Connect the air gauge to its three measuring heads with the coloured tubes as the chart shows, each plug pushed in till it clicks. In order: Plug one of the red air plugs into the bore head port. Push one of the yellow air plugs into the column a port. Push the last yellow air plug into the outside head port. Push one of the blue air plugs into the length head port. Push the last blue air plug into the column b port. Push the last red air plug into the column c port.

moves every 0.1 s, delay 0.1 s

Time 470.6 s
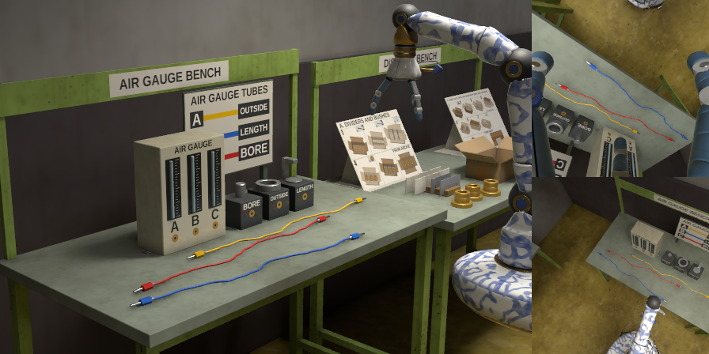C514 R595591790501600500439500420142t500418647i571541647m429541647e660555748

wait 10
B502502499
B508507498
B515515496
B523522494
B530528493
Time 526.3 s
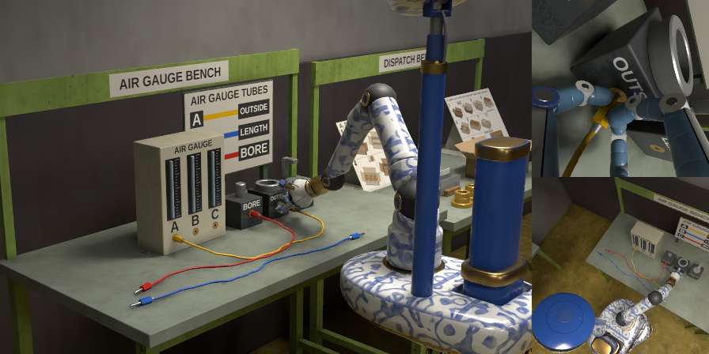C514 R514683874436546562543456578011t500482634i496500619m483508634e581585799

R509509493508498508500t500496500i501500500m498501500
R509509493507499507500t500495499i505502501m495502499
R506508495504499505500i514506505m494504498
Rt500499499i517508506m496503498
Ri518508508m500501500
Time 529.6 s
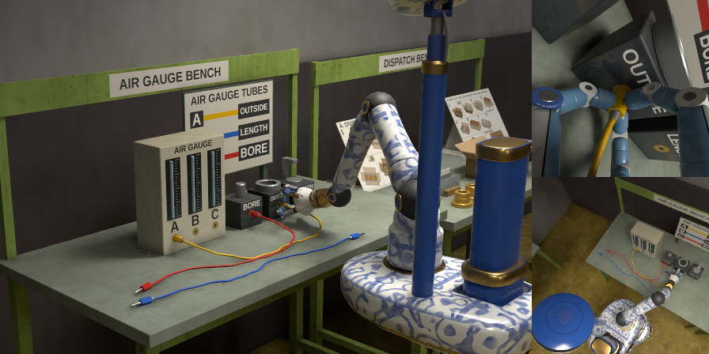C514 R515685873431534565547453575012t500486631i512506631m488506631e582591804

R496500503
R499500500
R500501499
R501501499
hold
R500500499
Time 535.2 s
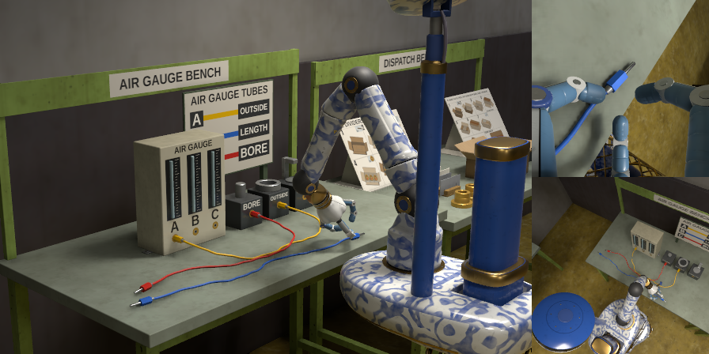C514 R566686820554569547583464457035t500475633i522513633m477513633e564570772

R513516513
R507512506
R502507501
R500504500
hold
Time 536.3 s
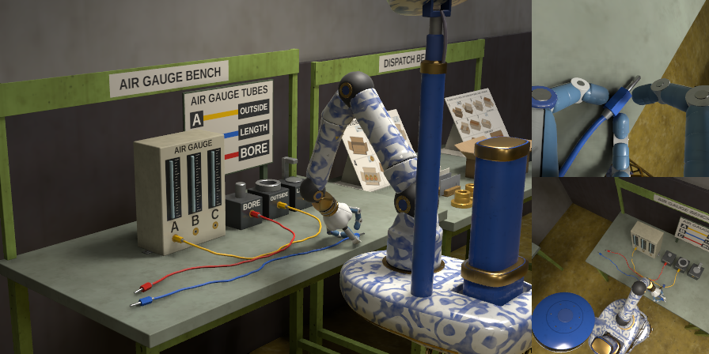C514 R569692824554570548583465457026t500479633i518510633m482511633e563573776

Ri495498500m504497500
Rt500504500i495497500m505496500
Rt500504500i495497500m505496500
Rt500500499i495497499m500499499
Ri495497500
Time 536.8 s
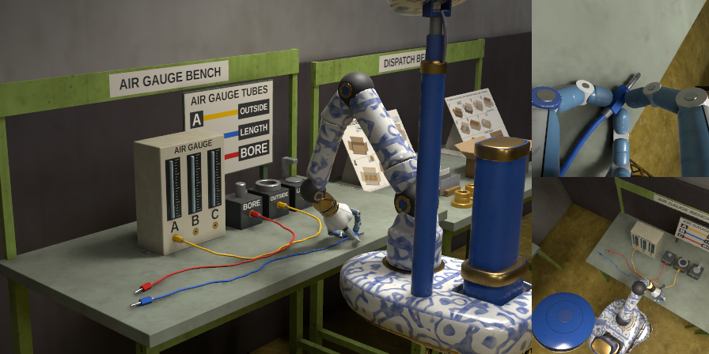C514 R569692824554570547583465457014t500483633i511506633m487509634e563573776

Ri495497499
Ri500499500m501499499
Rt500503499i497499498m504497498
Rt500505498i496498497m505496497
hold
Ri495497496m506496496
R501500500t500505498m507495496
R501496500t500505497i494497496m507494495
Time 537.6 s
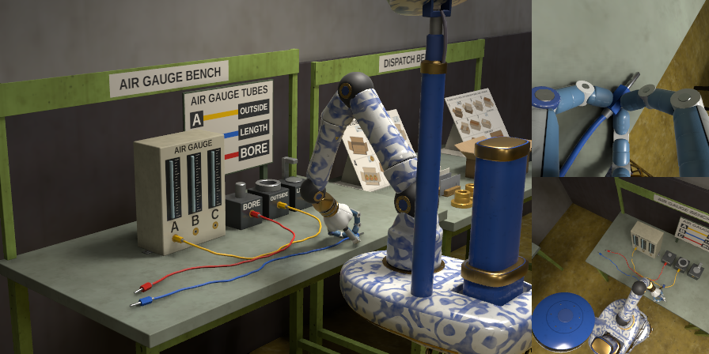C514 R570692824554570547583464457012t500482632i507504631m487509633e563573776

R500490501500499499500
R499480506500497499500t500505497i498499500m506495495
R499473512501494500500
R499473521501489500500i499500501
R498477528501485499500m506494495
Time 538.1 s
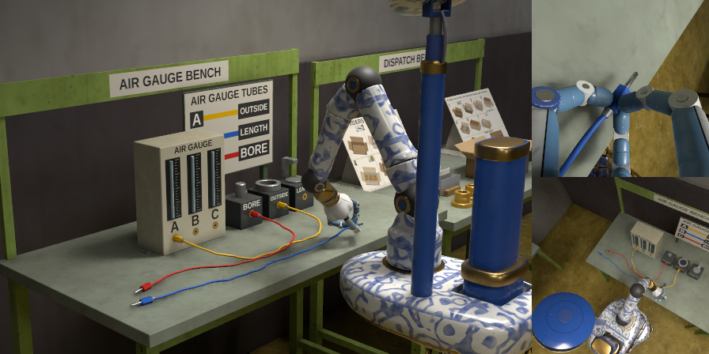C514 R569682829550569552587464465011t500483633i506503630m487509633e569567771

R497483531502482498500
R497488530502481499500
R497491529502481499500t500506496i499499500m508493494
R497492530502481499500t500507495i498499499m509493493
R496494532502481499500
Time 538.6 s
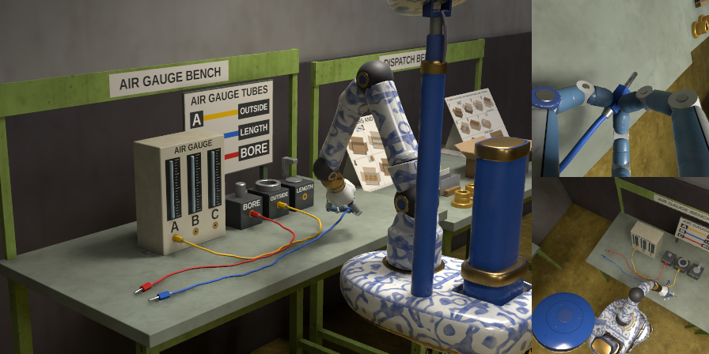C514 R567676845532567567592462494011t500483633i506503630m487509633e575564770

R497495533503481500500m509492492
R497496535503481500500
R497497535502481500500i498499500
R496499536502481500500
R496500537502481500500
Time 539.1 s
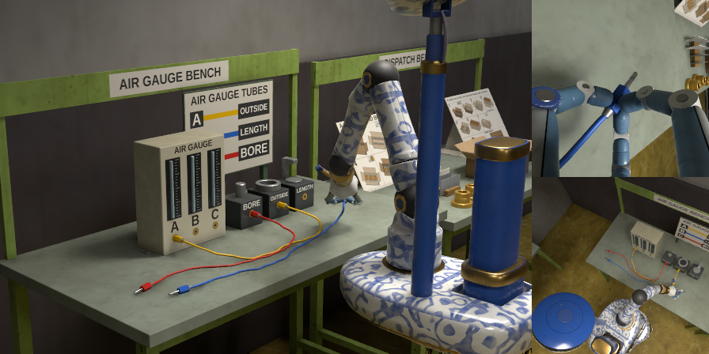C514 R564674864508564576589461523011t500483633i506504631m487509633e579566776

R497500537502480501500
R497500537502480501500
R497499538502481501500
R495500539502481500500
R496500539501480501500i499499501
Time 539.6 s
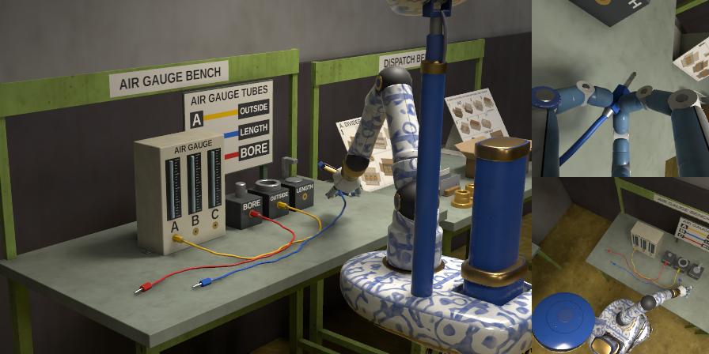C514 R561675884482562577577460550010t500483633i506504631m487509633e592572788

R496501538501480501500
R495501533502481501500
R491503524502481501500
R486509500501481502500
R481515478500481502500
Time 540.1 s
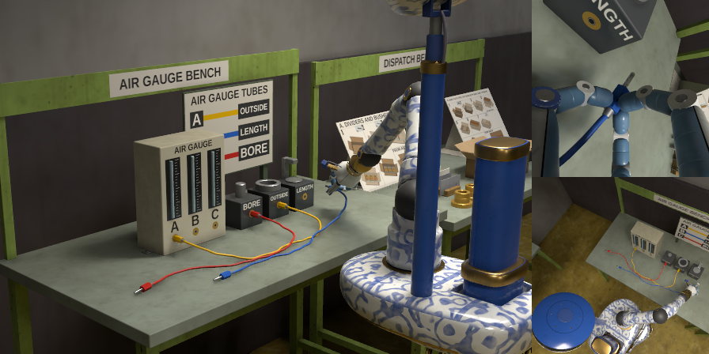C514 R557677896457561567556459572011t500483633i506504632m487508633e615585800

R477517472500483501500
R478516479500487501500
R483512490500492501500i500500501m507492492
R489506499t500505496m507492493
R494502502t500505497m506493494
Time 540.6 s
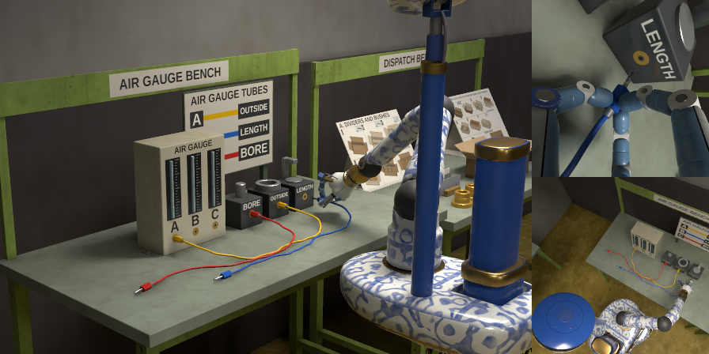C514 R547683888445560558542459581011t500483632i506504632m487509633e623593803

hold
Rm507492493
hold
R499500500
R495500504501500501500
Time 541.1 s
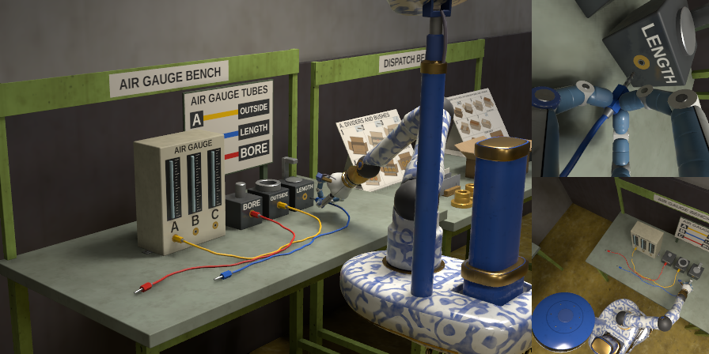C514 R546683888445560558542460581011t500482633i507504632m487508633e622593803

R492500507501500502500
R492500507
R495499504501500501500
R497499502
hold
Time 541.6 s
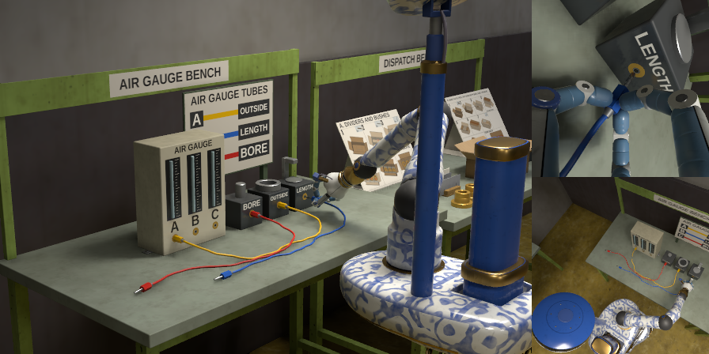C514 R543683891443558559542459581011t500482633i507504632m487508633e621596805

hold
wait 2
R499500501
R498500501
R498500501
R498499502
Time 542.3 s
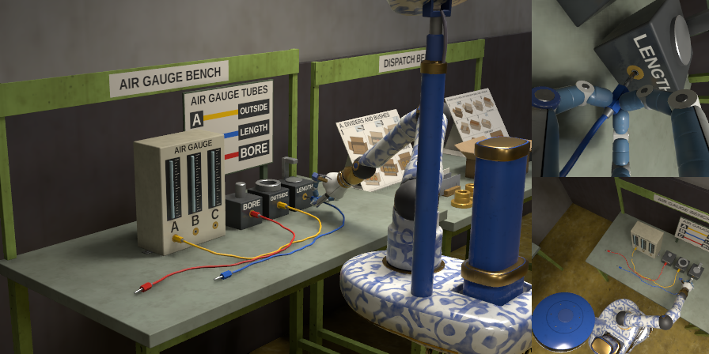C514 R542683891443557559543459581011t500482633i507504632m487508633e621596806

R497499503
R496500504501500502500
R496500504503499504500
R497500504505499505500m506493494
R497499503506500505500
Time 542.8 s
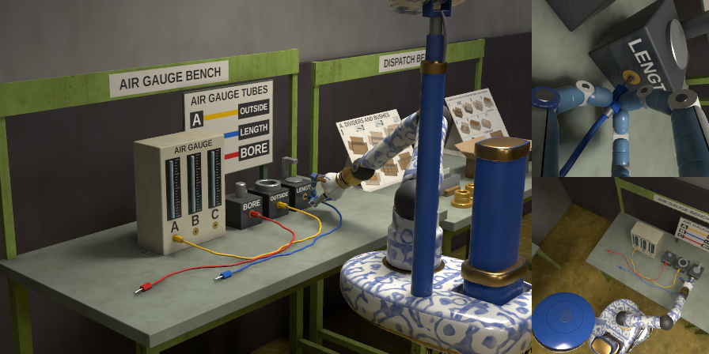C514 R541683893440553561544458580011t500482633i507504633m487508633e623600807

R497500501504500504500t500504497i500501499m505494495
R498499501i501501500m504495497
Rt500504498i498499497m505495497
Rt500505498i497498497m506495496
Rt500507496i494496494m509493493
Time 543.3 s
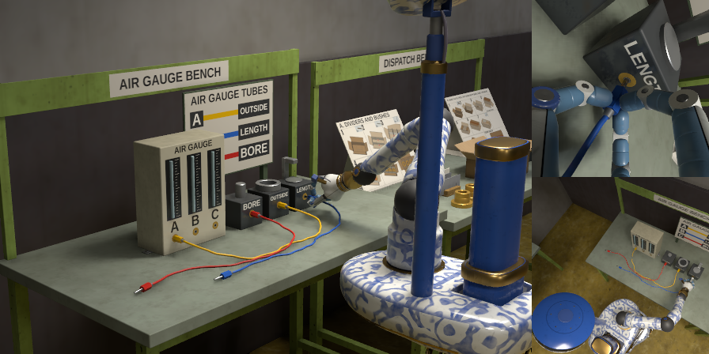C514 R540683894439549562545457578011t500482633i505503631m486508633e624602808

Rt500513492i489493490m516488487
Rt500519486i482489482m523484477
R498500501t500522483i480488479m526483472
R497500502i481489480
R495499504t500522482i483490484m527484471
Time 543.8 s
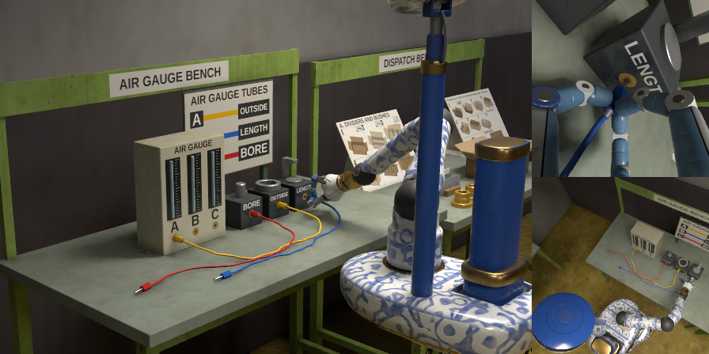C514 R540683894439549562545457578008t500482634i501500625m485507634e624602808

R494499505t500523480i486493490m528484470
R493498505i491495497
R493498505t500523479i493496500m529485469
Ri494497502
Rt500523478i495498503
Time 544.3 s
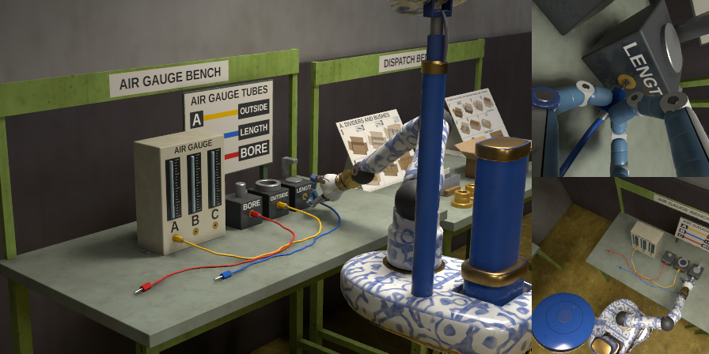C514 R540683895439550562545457579009t500482634i498499621m485507634e623602809

Rt500522481i489494493m528486472
hold
R494499504t500517487i492495495m523488480
R495500503503500503500t500506496i497498499m509495495
R497502501505499505500t500499500i500500501m500499500
R499505499507499507500t500499500i502501502m499501500
R501508497508499508500t500498500m498501500
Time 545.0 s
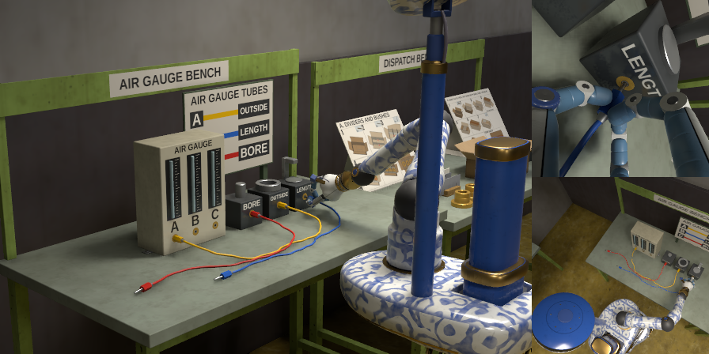C514 R539683895437545563546456577011t500481634i496498619m484507634e626606809

R502510496508498508500t500497500i503501503m497501500
R502510496507498508500t500494499i508504505m494502499e525536501
R500509497505499505500i516509509m493504498e516527501
Rt500498499i519510511m496504499e507515501
R498503501t500501499i519510510m500502499
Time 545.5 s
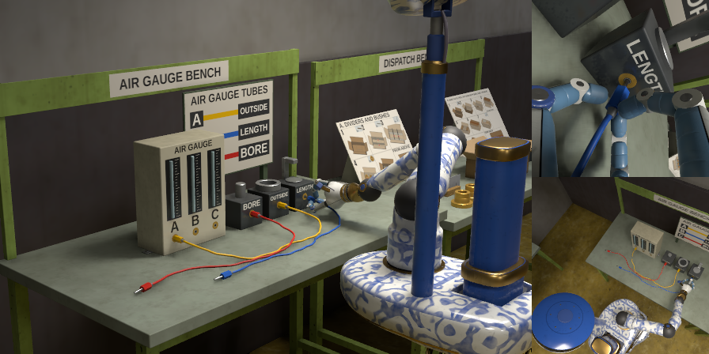C514 R540685893432530567550452573024t500476633i510507626m479511633e635618810

Ri513507507m503500500
Rt500502500i502501502m503499500
Rt500501500i496498499
R500500500500499500500t500506500i494496498m504498500
R501499500499498499500t500505500i494497499m504497500
